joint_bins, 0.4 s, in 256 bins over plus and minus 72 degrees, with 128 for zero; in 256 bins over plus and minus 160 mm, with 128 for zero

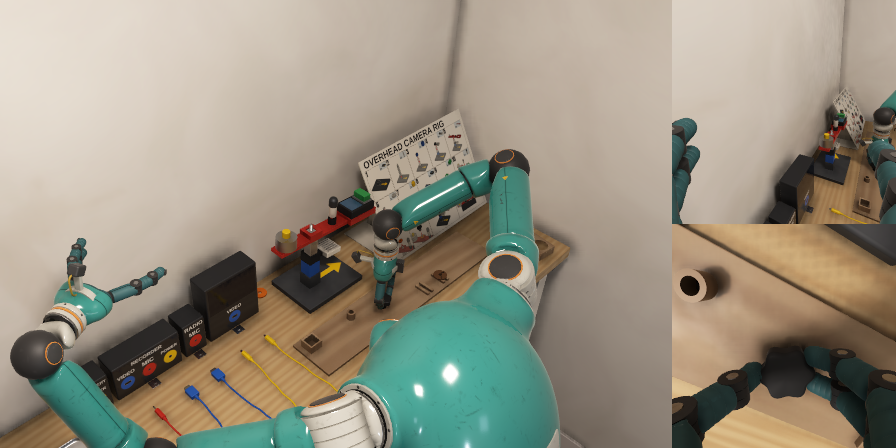R joints 94 80 -97 124 -91 67 -57, 372 -267 38, 0 -1 -100, 50 -87 0, 29, tips 0 -23 145, 12 23 146, -12 24 146. L joints 56 49 39 93 103 -97 62, 467 343 468, 50 -87 -7, -87 -49 -11, 126, tips 0 75 145, 12 -74 147, -12 -74 147. Torso joints 476. Base. Camera -445 738 1297, 55 -56 -62, -70 -71 2

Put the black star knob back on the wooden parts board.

128 128 128 128 128 128 128 71 128 111 133 128 143 132 128 143 132 128 128 128 128 128 128 128 255 128 128 128 128 128 128 128 128 128 128 128 128 128
